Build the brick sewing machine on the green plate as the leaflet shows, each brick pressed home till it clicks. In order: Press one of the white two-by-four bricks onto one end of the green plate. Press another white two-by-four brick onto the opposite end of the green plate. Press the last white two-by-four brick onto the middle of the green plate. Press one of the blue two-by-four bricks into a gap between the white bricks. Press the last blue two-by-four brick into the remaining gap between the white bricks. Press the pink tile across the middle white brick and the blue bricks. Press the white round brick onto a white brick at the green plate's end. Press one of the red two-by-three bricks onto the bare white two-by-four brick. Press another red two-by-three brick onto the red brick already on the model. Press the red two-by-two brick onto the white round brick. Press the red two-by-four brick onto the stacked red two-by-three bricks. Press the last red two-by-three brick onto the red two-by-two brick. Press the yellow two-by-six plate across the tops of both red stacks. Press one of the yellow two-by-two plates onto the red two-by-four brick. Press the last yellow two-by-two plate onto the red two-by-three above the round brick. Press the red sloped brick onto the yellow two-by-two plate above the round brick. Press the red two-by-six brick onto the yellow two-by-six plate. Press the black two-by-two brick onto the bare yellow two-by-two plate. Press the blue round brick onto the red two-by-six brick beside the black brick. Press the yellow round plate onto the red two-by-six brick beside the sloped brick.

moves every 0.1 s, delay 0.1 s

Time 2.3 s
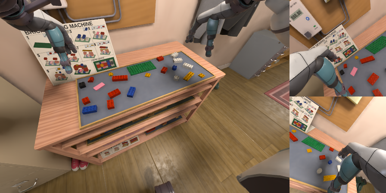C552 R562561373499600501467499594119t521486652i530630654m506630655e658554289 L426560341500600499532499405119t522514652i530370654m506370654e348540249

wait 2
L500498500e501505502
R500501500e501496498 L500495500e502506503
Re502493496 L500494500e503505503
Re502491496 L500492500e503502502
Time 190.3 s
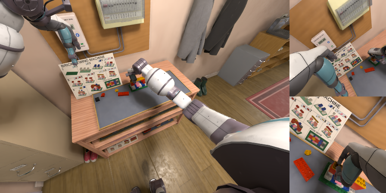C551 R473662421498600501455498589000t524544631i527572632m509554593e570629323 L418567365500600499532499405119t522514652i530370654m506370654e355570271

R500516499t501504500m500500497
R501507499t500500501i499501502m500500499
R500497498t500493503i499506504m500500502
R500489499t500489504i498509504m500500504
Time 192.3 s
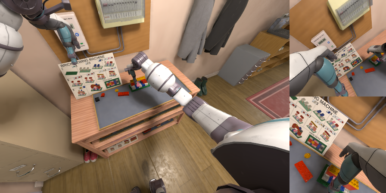C552 R474652420500600500454500589083t522488652i521629653m509554593e570626324 L418567364500600499532499405119t522514652i530370654m506370654e355570270

hold
R498496499t500506502i500493502e501497503
R495492498t500510502i500489502
R489492496500502500500t500513501i500487501
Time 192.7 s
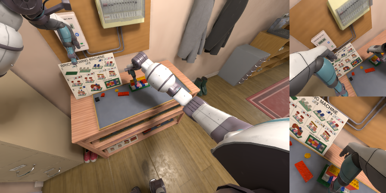C552 R473651420499600500454500589080t521489653i522625654m509554593e570625325 L418567364500600499532499405119t522514652i530370654m506370654e355570270

R482496493500503500500t500512500i500488500
R476499491500504500500t500510500i500490500
R472502490500504500500t500509500i500490500
R472505490500505500500t500510500i500490500
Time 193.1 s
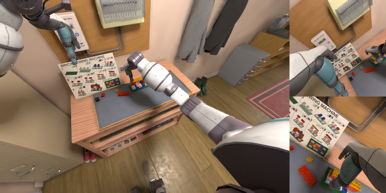C552 R463649416499600500459500591055t522506654i522608655m509554593e563627325 L418567364500600499532499405119t522514652i530370654m506370654e355570270

R472506490500505500500t500510500i500489500
R473506490500505499500t500510500i500489500
R473507490500505499500t500509500i500489500
R472507490501505500500t500509500i500495500
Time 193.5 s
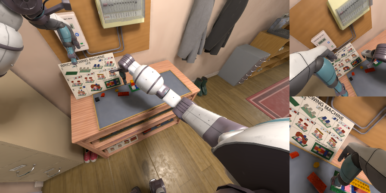C552 R453652412500600499465500594038t522517654i522596655m509554593e552629324 L418567364500600499532499405119t522514652i530370654m506370654e355570270

R473508490500505500500t500508500i501496500e478502497
R473509489500505500500t500501500i500496500e478501497
R473507490500505500500i500499500
R473508490500506500500t500501500i500499500
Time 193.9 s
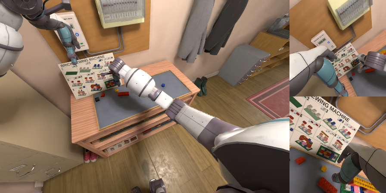C552 R440655408500600499474501596029t522523654i522589655m509554593e542630322 L418567364500600499532499405119t522514652i530370654m506370654e355570270

R473508490501505500500t500503500i500498500
R472508490501505500500t500508499i501493499m500500498
R473508490500505500500t500502500i500501500m500500501
R473507490500505500500i500502500m500500501
